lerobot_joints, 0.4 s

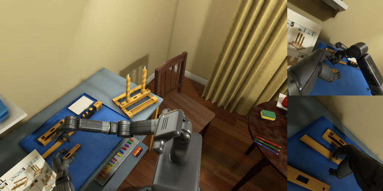R joints 60 3 -28 64 6 -90 40, 658 -123 41, -11 3 -99, 94 -32 -11, 38, tips 15 20 125, 24 73 125, 6 73 125, -10 40 66, -21 39 60. L joints 43 29 -32 107 62 -52 64, 529 12 178, -6 -91 -41, -100 5 2, 32, tips 15 -23 125, 24 -70 126, 7 -70 126, -10 -41 66, -21 -39 60. Torso joints 244. Base. Camera 107 421 1137, 13 -69 -72, -96 -26 7
{"right_j1.pos": 60.0, "right_j2.pos": 2.6, "right_j3.pos": -28.5, "right_j4.pos": 63.9, "right_j5.pos": 5.5, "right_j6.pos": -90.2, "right_j7.pos": 40.4, "right_grip.pos": 40, "right_thumb_x.pos": 14.9, "right_thumb_y.pos": 19.9, "right_thumb_z.pos": 124.5, "right_index_x.pos": 23.8, "right_index_y.pos": 72.9, "right_index_z.pos": 125.0, "right_middle_x.pos": 6.1, "right_middle_y.pos": 73.4, "right_middle_z.pos": 125.1, "right_ring_x.pos": -9.9, "right_ring_y.pos": 40.0, "right_ring_z.pos": 65.8, "right_little_x.pos": -21.5, "right_little_y.pos": 39.1, "right_little_z.pos": 60.0, "left_j1.pos": 43.4, "left_j2.pos": 28.5, "left_j3.pos": -31.8, "left_j4.pos": 107.3, "left_j5.pos": 61.7, "left_j6.pos": -52.3, "left_j7.pos": 64.1, "left_grip.pos": 33, "left_thumb_x.pos": 15.0, "left_thumb_y.pos": -23.3, "left_thumb_z.pos": 124.7, "left_index_x.pos": 24.1, "left_index_y.pos": -70.0, "left_index_z.pos": 125.6, "left_middle_x.pos": 6.8, "left_middle_y.pos": -70.2, "left_middle_z.pos": 125.5, "left_ring_x.pos": -9.8, "left_ring_y.pos": -40.7, "left_ring_z.pos": 66.4, "left_little_x.pos": -21.4, "left_little_y.pos": -38.7, "left_little_z.pos": 59.9, "t1.pos": 243.7, "forward.pos": 0.0, "left.pos": 0.0, "turn_left.pos": 0.0}

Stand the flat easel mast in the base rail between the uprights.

{"right_j1.pos": 59.5, "right_j2.pos": 6.7, "right_j3.pos": -27.7, "right_j4.pos": 68.2, "right_j5.pos": 4.5, "right_j6.pos": -86.9, "right_j7.pos": 38.9, "right_grip.pos": 40, "right_thumb_x.pos": 14.8, "right_thumb_y.pos": 20.1, "right_thumb_z.pos": 124.5, "right_index_x.pos": 23.8, "right_index_y.pos": 72.4, "right_index_z.pos": 125.3, "right_middle_x.pos": 6.1, "right_middle_y.pos": 73.2, "right_middle_z.pos": 125.4, "right_ring_x.pos": -10.7, "right_ring_y.pos": 40.1, "right_ring_z.pos": 66.1, "right_little_x.pos": -21.2, "right_little_y.pos": 39.1, "right_little_z.pos": 60.1, "left_j1.pos": 43.4, "left_j2.pos": 28.6, "left_j3.pos": -31.8, "left_j4.pos": 107.3, "left_j5.pos": 61.7, "left_j6.pos": -52.3, "left_j7.pos": 64.0, "left_grip.pos": 33, "left_thumb_x.pos": 15.1, "left_thumb_y.pos": -23.4, "left_thumb_z.pos": 124.7, "left_index_x.pos": 24.1, "left_index_y.pos": -70.1, "left_index_z.pos": 125.6, "left_middle_x.pos": 6.8, "left_middle_y.pos": -70.3, "left_middle_z.pos": 125.6, "left_ring_x.pos": -9.8, "left_ring_y.pos": -40.7, "left_ring_z.pos": 66.4, "left_little_x.pos": -21.2, "left_little_y.pos": -38.6, "left_little_z.pos": 59.9, "t1.pos": 243.7, "forward.pos": 0.0, "left.pos": -0.1, "turn_left.pos": 0.0}
